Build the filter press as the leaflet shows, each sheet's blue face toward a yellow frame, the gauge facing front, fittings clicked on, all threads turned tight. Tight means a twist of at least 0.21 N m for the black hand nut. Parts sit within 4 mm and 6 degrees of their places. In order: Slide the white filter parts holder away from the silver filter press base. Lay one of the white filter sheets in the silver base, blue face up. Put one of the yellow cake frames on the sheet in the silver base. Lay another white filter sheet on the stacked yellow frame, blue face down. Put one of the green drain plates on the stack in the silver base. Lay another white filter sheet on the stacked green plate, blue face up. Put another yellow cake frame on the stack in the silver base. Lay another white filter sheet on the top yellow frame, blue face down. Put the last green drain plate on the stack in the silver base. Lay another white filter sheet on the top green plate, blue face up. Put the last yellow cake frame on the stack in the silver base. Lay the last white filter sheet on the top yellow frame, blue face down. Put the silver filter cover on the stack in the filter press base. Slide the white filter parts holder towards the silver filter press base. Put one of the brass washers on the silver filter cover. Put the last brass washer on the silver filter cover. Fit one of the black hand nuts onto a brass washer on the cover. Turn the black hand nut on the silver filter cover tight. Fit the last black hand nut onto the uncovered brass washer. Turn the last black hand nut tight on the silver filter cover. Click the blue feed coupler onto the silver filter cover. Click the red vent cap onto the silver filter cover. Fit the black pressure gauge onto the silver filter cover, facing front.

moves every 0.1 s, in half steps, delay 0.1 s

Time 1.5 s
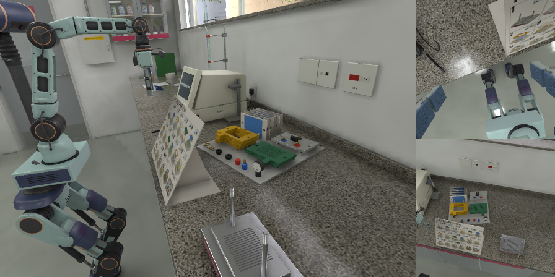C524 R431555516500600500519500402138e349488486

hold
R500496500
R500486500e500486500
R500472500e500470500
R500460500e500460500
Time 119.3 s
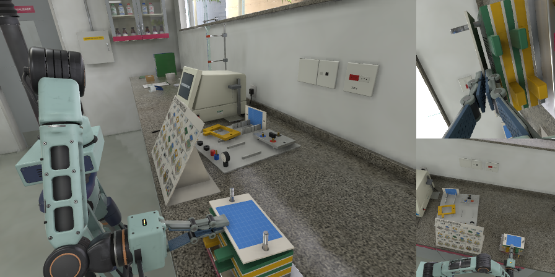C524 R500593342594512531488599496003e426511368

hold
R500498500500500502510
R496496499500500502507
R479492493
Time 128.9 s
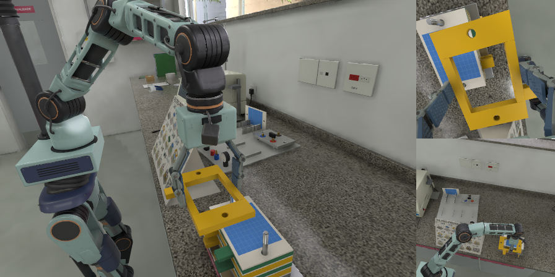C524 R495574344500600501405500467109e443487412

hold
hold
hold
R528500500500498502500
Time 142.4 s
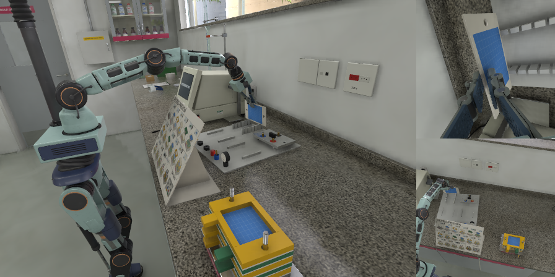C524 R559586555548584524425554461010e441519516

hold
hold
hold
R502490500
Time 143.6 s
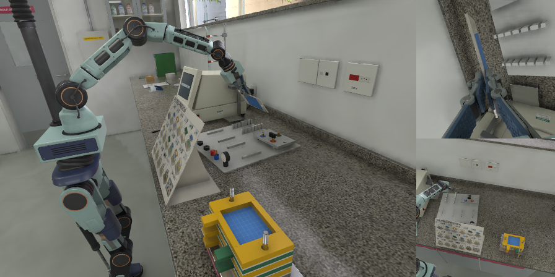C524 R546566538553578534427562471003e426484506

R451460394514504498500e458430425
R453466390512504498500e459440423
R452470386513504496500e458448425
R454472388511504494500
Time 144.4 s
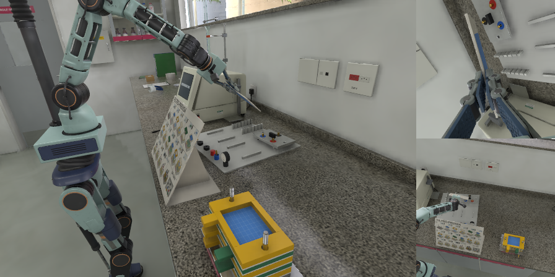C524 R524551490563564543433574488003e405462476

R448474387510506485500
R450478388509506483500
R449480390507504483500
R448482387505506482500
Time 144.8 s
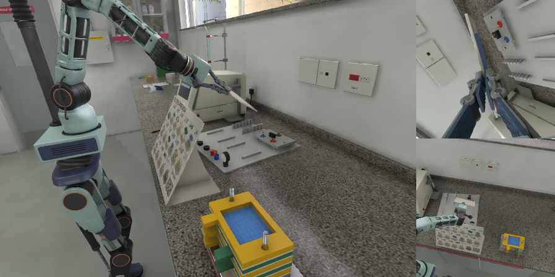C524 R513547468572554544442581495003e399459469

R446480387503506480500
R445478391501504480500
R443476393499504480500
R441474392497506477500
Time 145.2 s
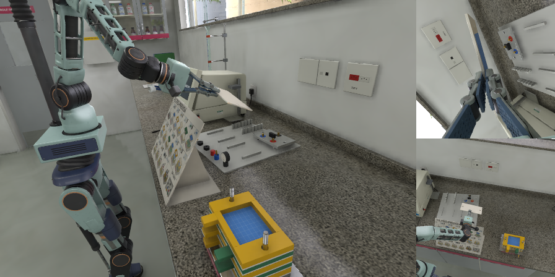C524 R499541440582540541457590499003e394458461

R439472394497506477500
R438476396495506479500
R443486395493506477500
R451508392494506473500
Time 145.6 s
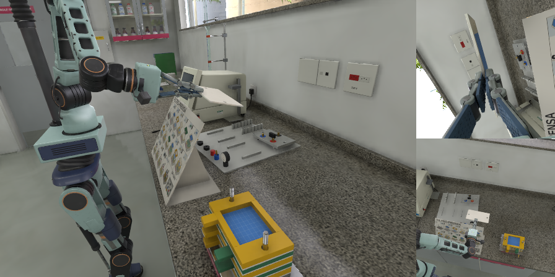C524 R486536417590526535473596497003e394460452

R462534398498506473500
R481550420501506478500
R495552449502504484500
R501532478501502492500
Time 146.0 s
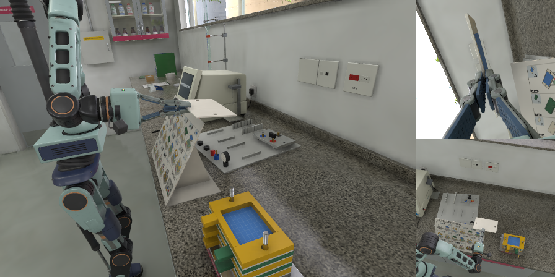C524 R481544400594513532488599497003e402469438

hold
hold
hold
hold
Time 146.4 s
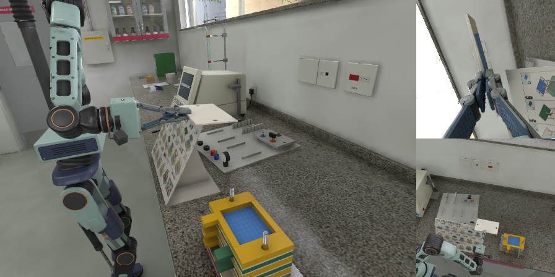C524 R481546399594510532490599497003e405473433

B500497500
R500500500 B500493500
B500488500
B500483500
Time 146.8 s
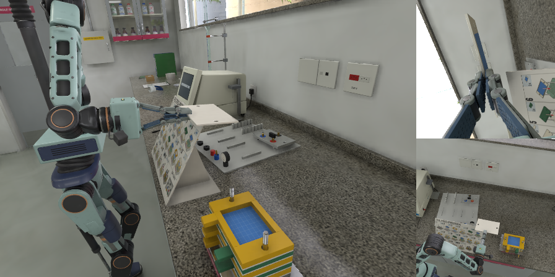C524 R482546396594511531490599497003e406473431

B500479500
B500475500
B500472500
B500469500
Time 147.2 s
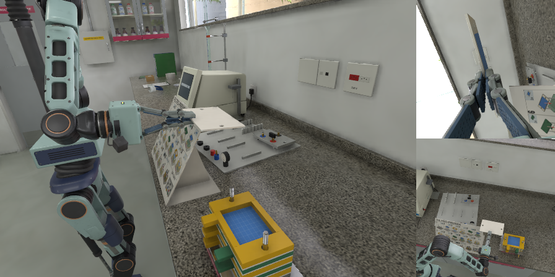C524 R485547386594511531490599497003e409473421

B500466500
B500464500
B500465500
B500464500
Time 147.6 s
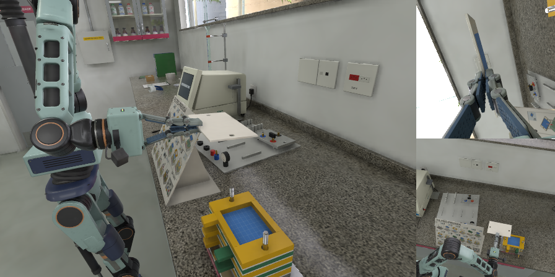C524 R490547371594511532490599497003e414473406

B500463500
B500465500
B500467500
B500469501
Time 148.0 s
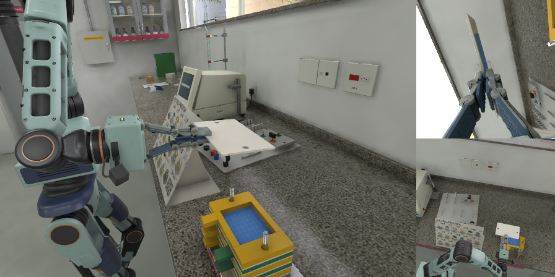C524 R494547358594511532490599497003e418473395

B500471501
B500474500
B500478499
B500483500
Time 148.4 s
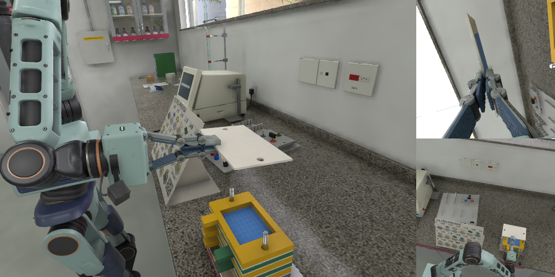C524 R498547346594511532490599497003e422473380

B500488500
B500493500
hold
hold
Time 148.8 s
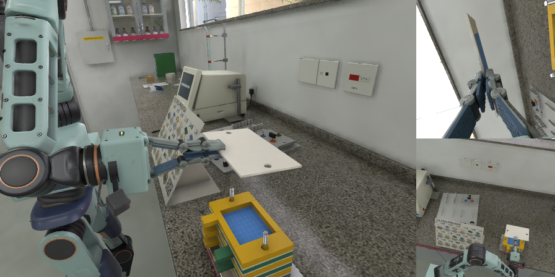C524 R500547342594511532490599497003e424473377

hold
R500528500
R500558498
R500574498
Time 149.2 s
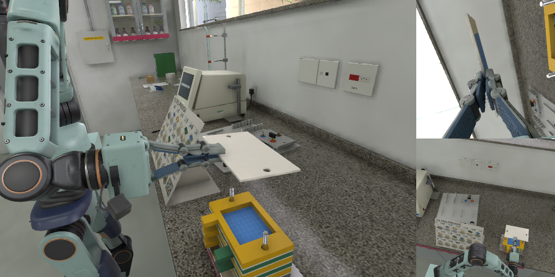C524 R500553342594511532490599497003e426477374

R500578498
R500580500
R500580498
R500574498500502500500
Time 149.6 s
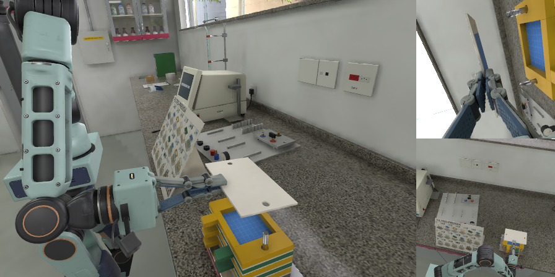C524 R500568342594511532490599497003e431485368

R500558500
R500534500
hold
R500500500
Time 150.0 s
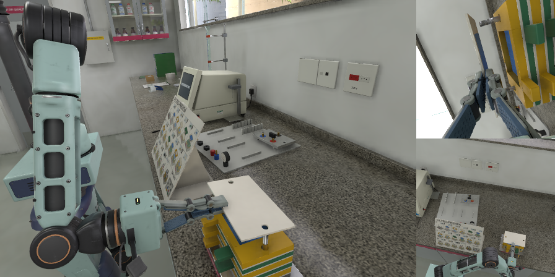C524 R500579342594510531490599497003e434494362

hold
R500502500
R500512500
R500522500498498500500
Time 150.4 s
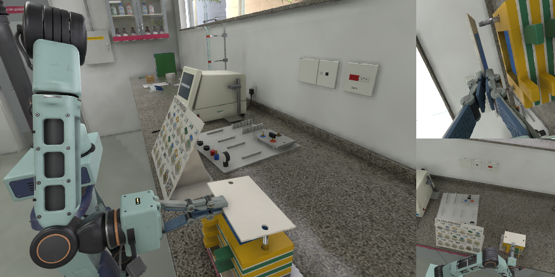C524 R500579342594511531490599497003e434494362

R500528500498498502500
R500530498
R500534500500502502500
R500532500500502502500
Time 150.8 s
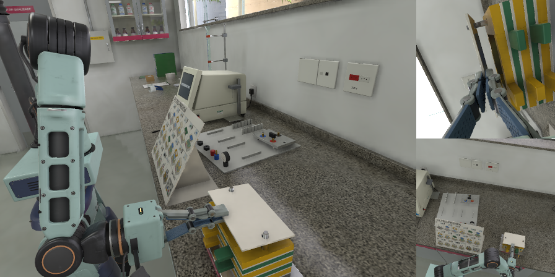C524 R500586342594512532489599496003e436499360

R498518500500500502500
R498506500
hold
hold
R498498500500500502507
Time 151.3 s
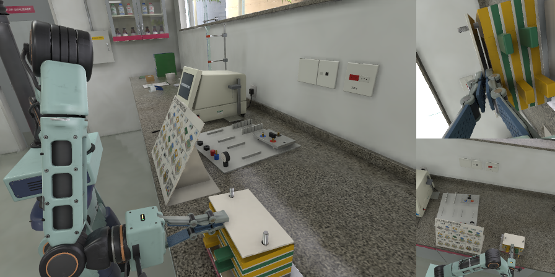C524 R500589342594512532489599495003e437502359

R496494499e503496507
R481492493
R465492491500498502500
R461478504500488512500
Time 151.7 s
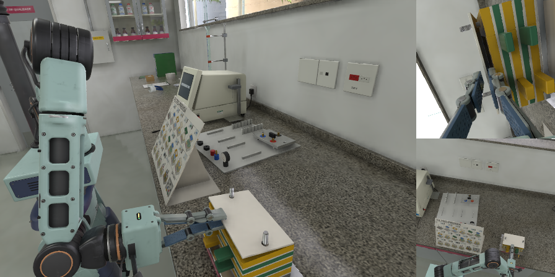C524 R496587341594514532487599495013e436500359

R469460530501474522500
R485450564497460532500
R499450589495452538500
R519460606493452533500
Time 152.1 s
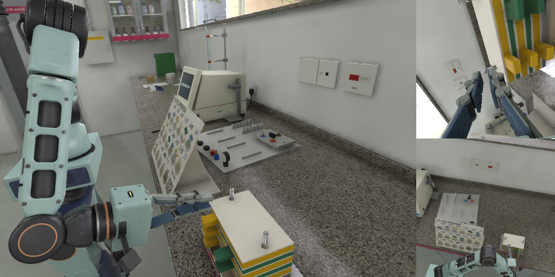C524 R492577353577533554469594488013e435487370

R536476612493458523500
R553488611492462515500e530480569
R561494608490464511537e535492566
R566500603489466506500
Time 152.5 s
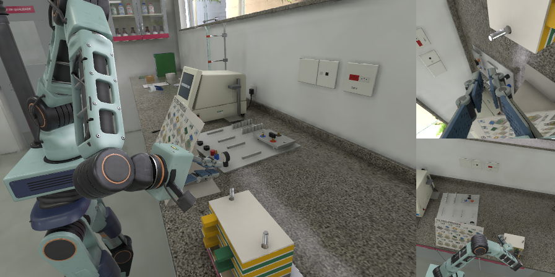C524 R500574374556545570462588473013e439481382

R570502599490468503500
R577506594488470500500
R579508592486470498500
R580508590484470496500
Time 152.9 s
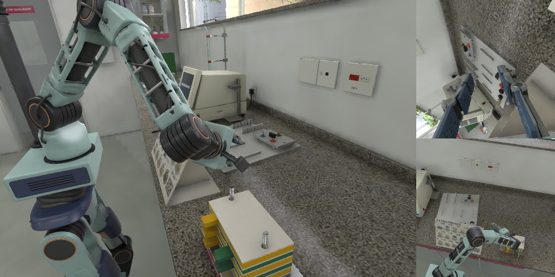C524 R519575398534554577470584454050e448484396

R580510589483472493500
R575512592481476489500e535526554
R573514598480478487500
R564516600478482487500
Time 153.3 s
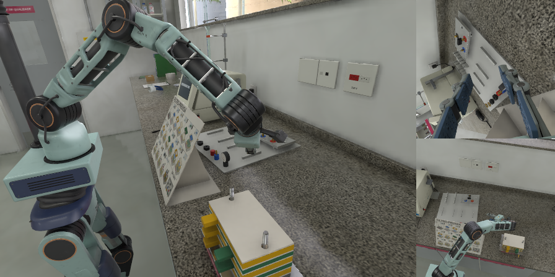C524 R536578419521563574486577438050e456490407

R557518607478484485500
R549518610478488483500
R542518611476490482500
R540516615474490482500
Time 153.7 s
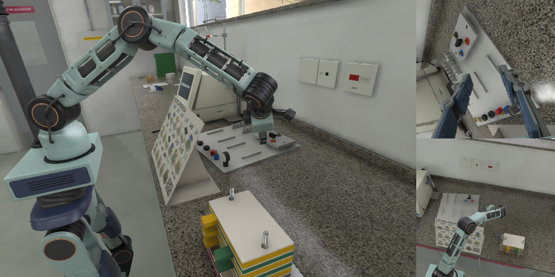C524 R546581440521572566501568426050e458492418

R536516614474490482500e494504584
R534518612474490482500e493510586
R536520614473488480500
R536522614469486479500
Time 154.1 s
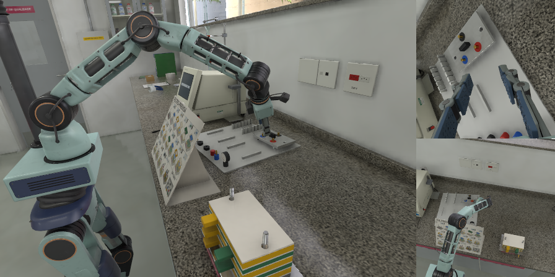C524 R554585465526581553516551415050e456493436

R538530611465484477500
R541540605461480474500
R541550591457478474500
R536548570461480474500
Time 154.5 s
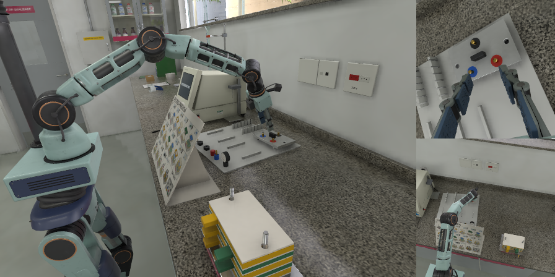C524 R563592489534588534535522409050e455503454

R528540544471486480500
R515524520483492489500
hold
hold
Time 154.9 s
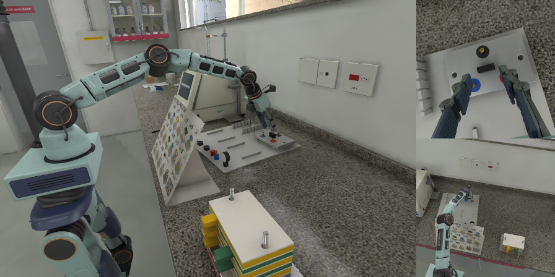C524 R568599499541589521545500411050e455516466

R500498498
hold
hold
hold
hold
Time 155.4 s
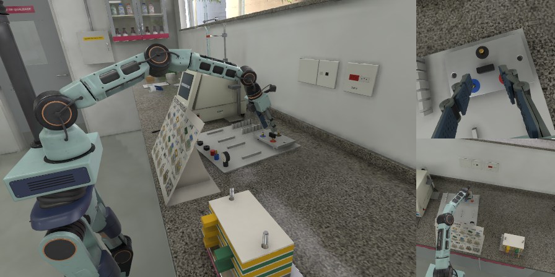C524 R568599498542588522545500411050e455516465

R500500498
hold
hold
hold
R509518505500500498500
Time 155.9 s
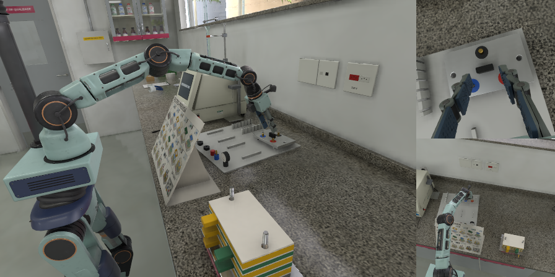C524 R568599498542588522545500411050e455516465

R519536511501500496500
R523546511
R519538509
R512522504
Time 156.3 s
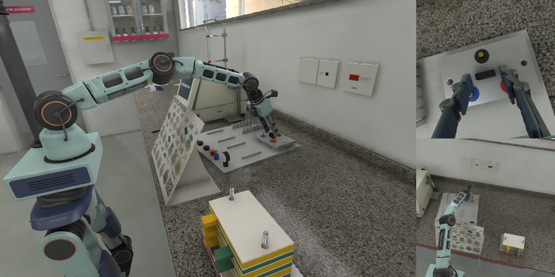C524 R572607500543588521545500411050e459526464

hold
hold
R500500500500500498470
hold
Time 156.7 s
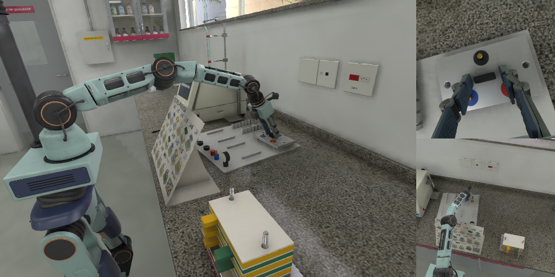C524 R572607501543588522545500411050e459527464

hold
hold
hold
hold
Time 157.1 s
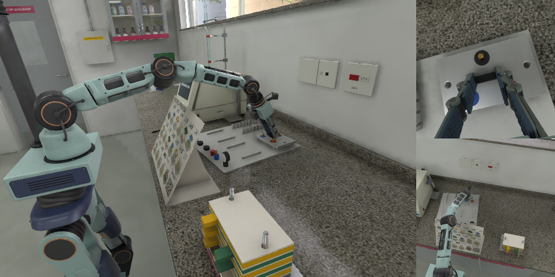C524 R572608501544587522545499411036e459526464

hold
hold
R499470496
R498442488500500502500
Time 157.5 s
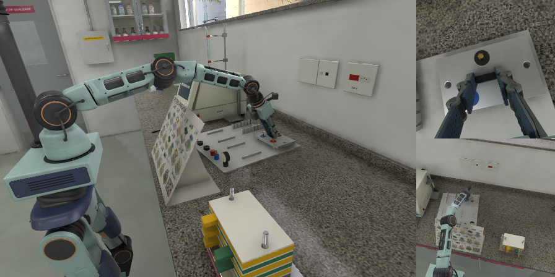C524 R572608501543588522545499411035e459526464

R489420462500500502500e484436496
R478418426500500502500e475410492
R470432403499502504500e473404480
R467446396497502504500
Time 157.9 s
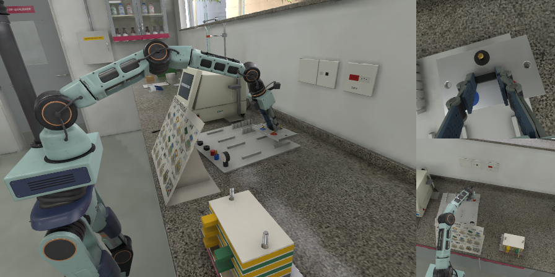C524 R568591486541589521545500411035e455508461

R467456392497502504500
R466458390497502504500
R466458386497502504500
R468456388497500504500
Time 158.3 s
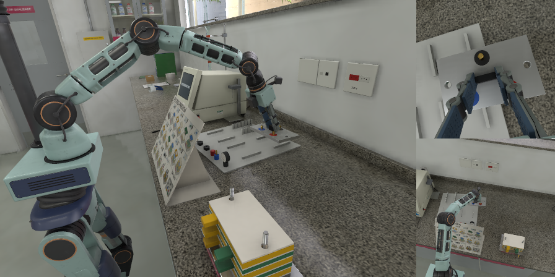C524 R561583462539590519544500410035e450493452

R466458388495502503500
R464460388e479456463
R464462388
R464464388498502500500
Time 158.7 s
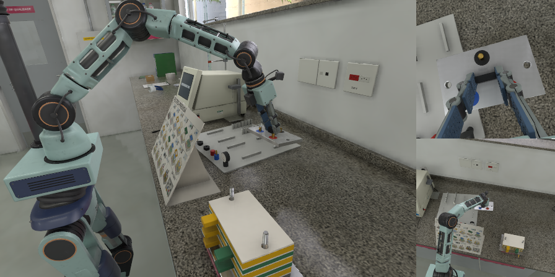C524 R554576440538591517543499410035e447485445

R462466385
R460468387496502499500
R460468389
R460468387496500497500e482474459
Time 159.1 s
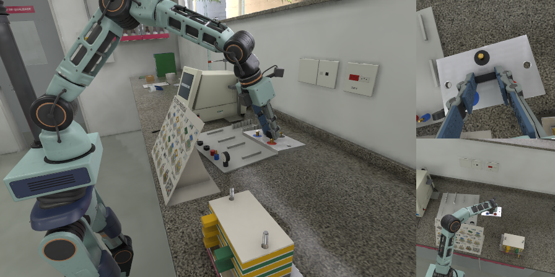C524 R545569412538591515542497409035e441475432

R460472387499500496500
R458476389499502496500
R455482390499504496500
R451490390501504496500
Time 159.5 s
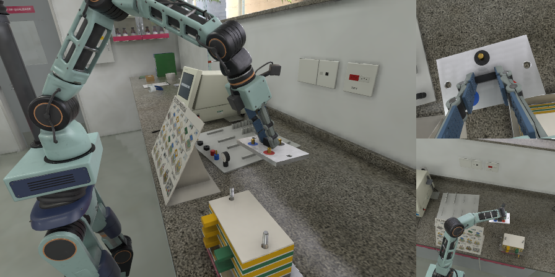C524 R535564387541590513541495409035e437470422

R447504395505508495500
R444516401507512495500
R449518418507512495500e498502461
R464516444507510497500
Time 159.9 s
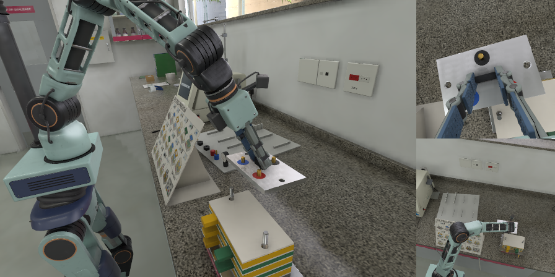C524 R525567367545588514535498406035e435469413

R480510473504506499500
R493500491
hold
hold
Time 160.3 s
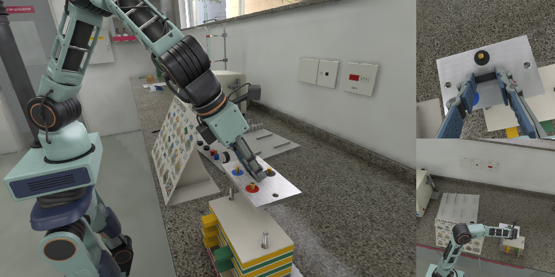C524 R522569362546588515532500405035e436470409

hold
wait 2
R496494501
hold
hold
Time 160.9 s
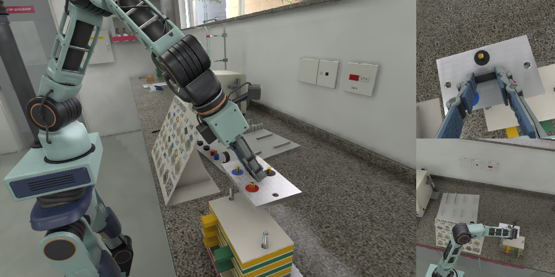C524 R521569362546588515532500405035e435470409

hold
R486496472
R472496445
R462496428
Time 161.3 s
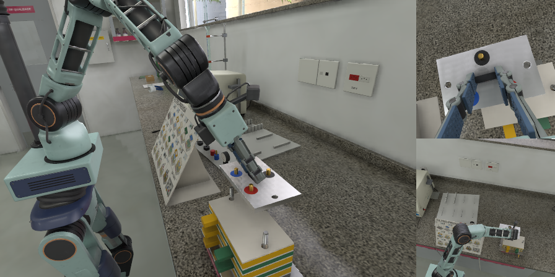C524 R520569358546588515532500405035e435470408

R464496430
R470498443
R478502458
R489510480
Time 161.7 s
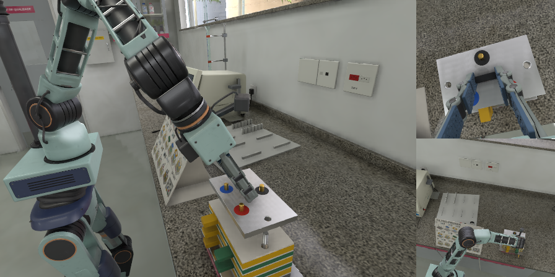C524 R512570344546588516532500405035e436472399

R497516493
R498526500
R498532500
R498538500
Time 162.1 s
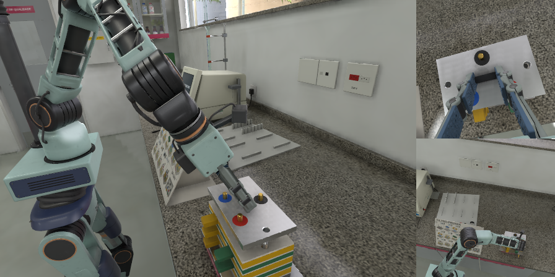C524 R512574343546588515532500405035e437473398

R498532500
R498516500
hold
hold
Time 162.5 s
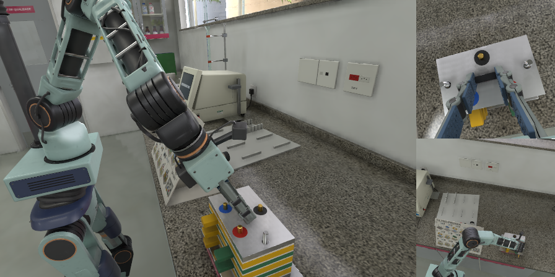C524 R512581343546588515532500405035e439475396

R498500500500500500515
hold
hold
hold
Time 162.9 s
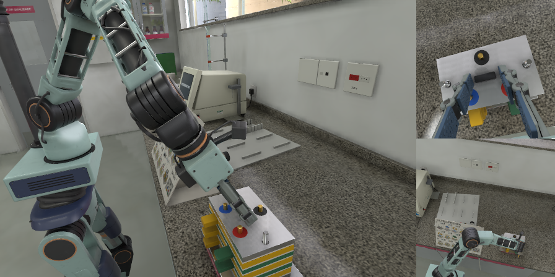C524 R512581343546588515532499405051e439475397

R500496502
R500468502
R503438508499500504500e488482525
R509432546498494514500e495482548
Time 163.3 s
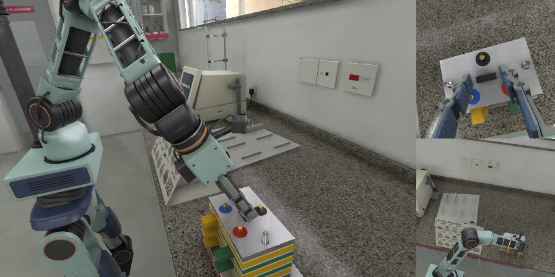C524 R512574343545588515532500405051e437473399

R518446587495488523500
R520472610496488526500
R519494618499492522500
R517508618499494518500
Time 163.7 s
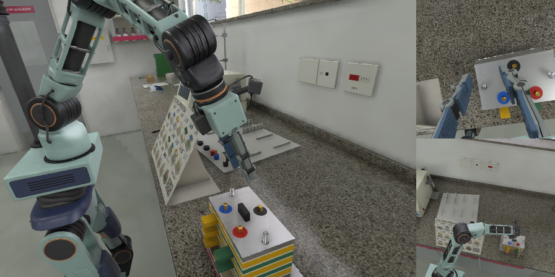C524 R515566362530594515538503408050e437471409

R515514619500496516540
R513516621500496516540e508506558
R511516621500494516540e508508558
R508518622500494514540e504508555
